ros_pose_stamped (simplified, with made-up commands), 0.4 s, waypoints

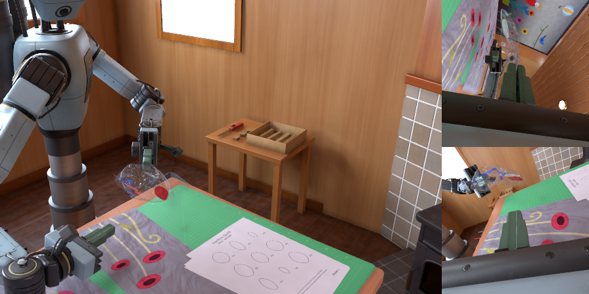R 186 -527 86, 63 78 -6, 75 -63 -22, 0. L 268 -300 129, -3 -100 4, 8 4 100, 2. Camera 311 -1371 661, 13 90 -42, 99 -13 1
right_pose: {position: {x: 0.1856, y: -0.5273, z: 0.0864}, orientation: {x: -0.689, y: -0.240, z: -0.582, w: 0.360}}
right_gripper: {position: 0.0000}
left_pose: {position: {x: 0.2683, y: -0.3003, z: 0.1291}, orientation: {x: 0.693, y: 0.018, z: -0.039, w: 0.719}}
left_gripper: {position: 0.0017}

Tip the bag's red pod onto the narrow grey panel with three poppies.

right_pose: {position: {x: 0.1788, y: -0.5154, z: 0.1265}, orientation: {x: -0.760, y: -0.002, z: -0.379, w: 0.528}}
left_pose: {position: {x: 0.2683, y: -0.3003, z: 0.1295}, orientation: {x: 0.693, y: 0.019, z: -0.039, w: 0.719}}
left_gripper: {position: 0.0000}
